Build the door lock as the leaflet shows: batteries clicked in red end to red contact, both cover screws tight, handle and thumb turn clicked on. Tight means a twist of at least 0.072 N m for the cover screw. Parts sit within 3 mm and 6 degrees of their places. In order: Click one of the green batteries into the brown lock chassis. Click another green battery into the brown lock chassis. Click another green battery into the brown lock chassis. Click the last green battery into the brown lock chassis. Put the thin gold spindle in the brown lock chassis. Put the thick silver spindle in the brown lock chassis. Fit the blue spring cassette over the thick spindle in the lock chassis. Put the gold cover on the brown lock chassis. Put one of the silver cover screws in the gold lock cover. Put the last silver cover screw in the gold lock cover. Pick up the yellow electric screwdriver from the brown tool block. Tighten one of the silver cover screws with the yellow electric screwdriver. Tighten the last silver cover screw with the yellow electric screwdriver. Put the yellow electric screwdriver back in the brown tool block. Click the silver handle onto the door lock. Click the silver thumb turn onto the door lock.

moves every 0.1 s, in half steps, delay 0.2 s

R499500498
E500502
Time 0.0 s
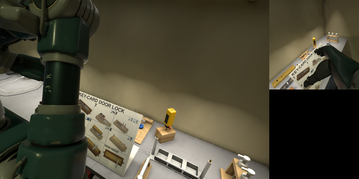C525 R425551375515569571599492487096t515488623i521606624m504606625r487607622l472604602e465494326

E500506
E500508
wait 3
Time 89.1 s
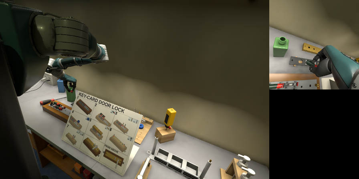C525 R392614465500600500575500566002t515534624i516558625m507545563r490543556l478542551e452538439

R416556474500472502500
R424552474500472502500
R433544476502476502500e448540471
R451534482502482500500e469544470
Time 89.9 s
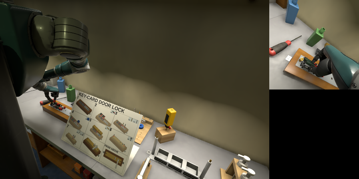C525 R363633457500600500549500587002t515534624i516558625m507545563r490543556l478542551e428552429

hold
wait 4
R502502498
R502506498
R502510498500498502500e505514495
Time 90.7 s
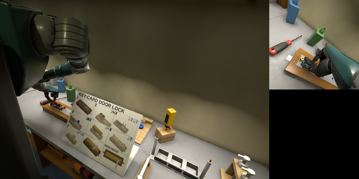C525 R363633457499600501549500587002t515534624i516558625m507545563r490543556l478542551e428553428

R499510496e506518492
R501510496e505514493
R502510498500500502500t502510497m500500499e503512493
R502512498e505512493
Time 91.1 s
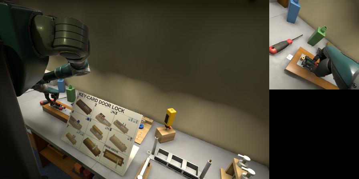C525 R364635457498600501548500588002t515534624i516558625m507545563r490543556l478542551e429555427

R502512498e502514491
R500510498e500514490
R499508496e502514489
R499508496e502514489
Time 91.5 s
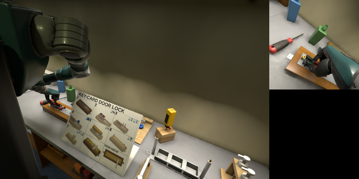C525 R364638457498600501548501588003t515534624i516558625m507545562r490543556l478542551e429558426

R500508498e500510492
R500506498
R502504498
hold
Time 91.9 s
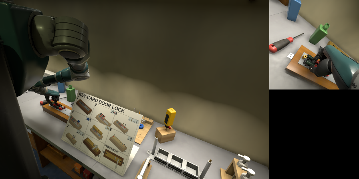C525 R364639457497600501548501588002t516534624i516558625m507545562r490543556l478542551e429560424

hold
R500506498
R500510498498498500500t501515495i502486495
R499510496t502517494i503485494
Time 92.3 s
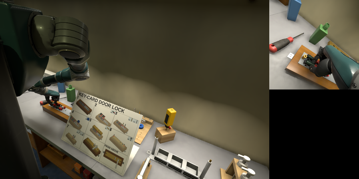C525 R364640457497600501548501588002t516534624i516558625m507545562r490543556l478542551e429561424

R501512496i503484494
R502512498
R500510498t501517494
hold
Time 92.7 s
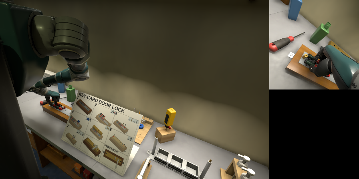C525 R364641457497600500547501588002t516534624i516557625m507545562r490543556l478542551e429561423

hold
hold
R500500498500500500500
hold
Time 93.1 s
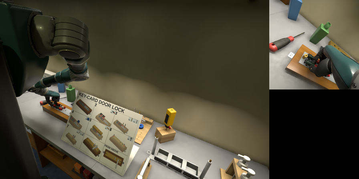C525 R364641457497600500547501588002t516534624i516557625m507545562r490543556l478542551e429561423

hold
hold
R500498498
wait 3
Rt501512496i502489496
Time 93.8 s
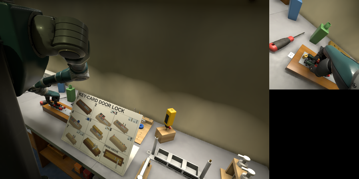C525 R364641457497600500547501588002t516534624i517557625m507545562r490543556l478542551e429561424

Rt500503499i500497499
Rt500499500i500501500
R500500498t500499500i500501500
Rt500498500i500502500
R500500498t500498500i500503500
Rt500497500i499505500
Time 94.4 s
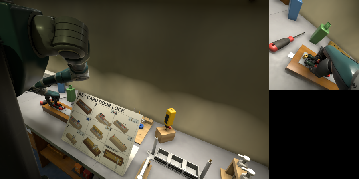C525 R364641457497600500547501588004t516533624i517558625m507545562r490543556l478542551e429561424

Rt500499500
Ri499506501
hold
R502496500i499506501
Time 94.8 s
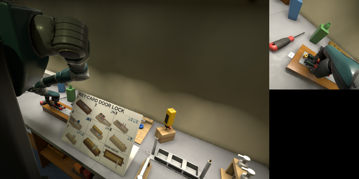C525 R363641456497600500547501588007t516530624i516559625m507545562r490543556l478542551e429561423

R504482501500502498500
R514464507500504498500t500497500i499509501m500500502r500499501l500499501
R541454518502512498500t500492500i499516500r501497503e530464532
R569454524503520497500t500486500i500513500m500498507r500498506l501498505e547462537
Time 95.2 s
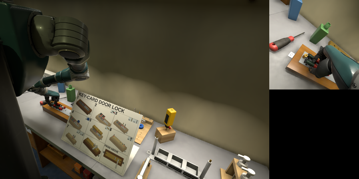C525 R364638457498600500548501588009t516530624i516564625m507545562r490543556l478542551e431559425

R583454531506526499500t499483500i500513500m500498508r500499505l501499503
R589456531506528499500t499484500i500511500m500499507l501499506e562464529
R591456531505528497500m499501505r500500502e559458528
R592460528505528497500r500500502l500499504e560464521
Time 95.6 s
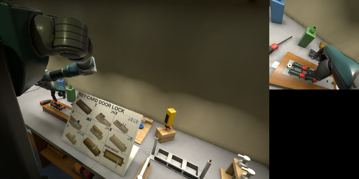C525 R377630462499600503559498581029t515517624i515579626m507543569r490540561l478540555e440554431

R594466524506528499500r500500502e562458519
R597472519506528499500r500500502e563454517
R600476515506528499500r500500502e562454513
R602482506506528499500e566468504
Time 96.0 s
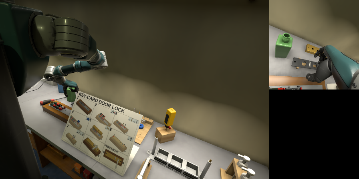C525 R400620469501600508576494564043t515507624i515586625m506544574r490540564l478539559e457542437

R604490499506528499500
R605496495506526499500
R603498493508526500500
R603498491508528500500
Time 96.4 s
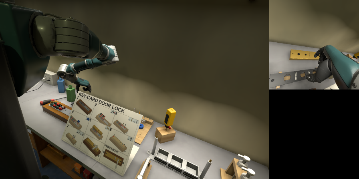C525 R423617471503599512588491547043t515507624i515586625m506544574r490540566l478539560e473537436

R603500491506528501500
R605500491506526501500
R604500489508526500500
R604502487508526500500
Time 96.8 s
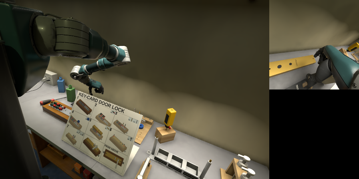C525 R443617470505599516595490530043t515507624i515586625m506544574r490540566l478539560e485536432

R601508484509526502500
R600516480509528502500
R598524472509528502500
R595530468509528502500
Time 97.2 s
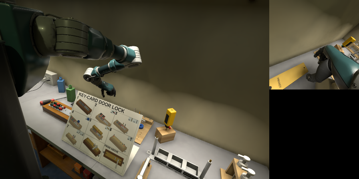C525 R466618468508597521599490510043t515507624i515586625m506544574r490540566l478539560e500534423

R590538461509526504500
R585542458509526504500
R582546455509526504500
R580548453509526504500
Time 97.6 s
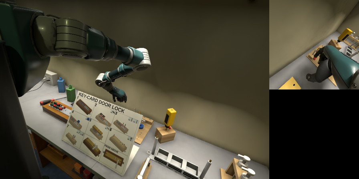C525 R488625462510596525599493488043t515507624i515586625m506544574r490540566l478539560e511534414

R572546455507522505500
R561538462507520503500
R545528472505516503500
R529518481502510502500
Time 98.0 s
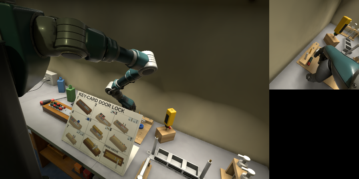C525 R505636453512595529595498469043t515507624i515586625m506544574r490540566l478539560e517536406

R514508491502504502500
hold
hold
hold
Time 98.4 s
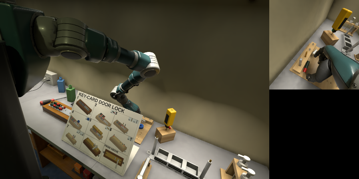C525 R513641449513594531592500461043t515507624i515586625m506544574r490540566l478539560e519536403

hold
hold
R495498497
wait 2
R498502500i500499500
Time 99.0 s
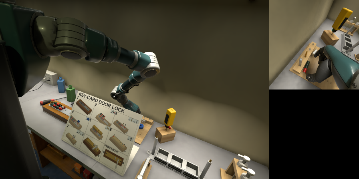C525 R513641449512594531592501462043t515507624i515586625m506544574r490540566l478539560e519536403

R501516504500504498500t500501500i500498500
R502532510502506498500t500506500i500494500m500500498r500501498l501501498
R505536511502506498500t500501500i500499500m501500500r500501500l501500500
R504534509t500505500i500495500m500500499r500500499l501500499
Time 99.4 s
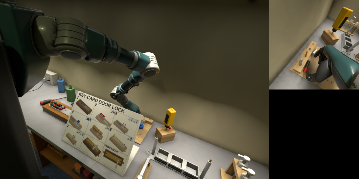C525 R512642449513594531592500461043t515507624i515585625m506544574r490540566l478539560e518537404

R504528507t500499500i500501500m500500501r500500501l500500501
R503520503
R500510502t500499500r500500501
hold
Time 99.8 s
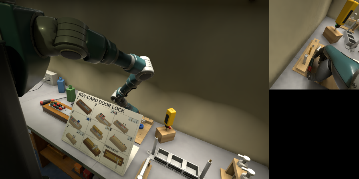C525 R514651452515594531591499458037t515511624i515582625m506544573r490540565l479539559e513544407

Ri500501500
Rt501503500i500497500
Rt500505500i500495500
Ri500495500
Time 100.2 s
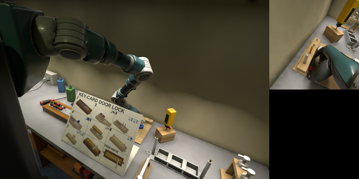C525 R514651453515594531591500458038t515510624i515583625m506544574r490540566l479539560e512544407

Ri500495500
Rt500504500i500495500
Rt500504500i500495500
Rt501500500i500498500
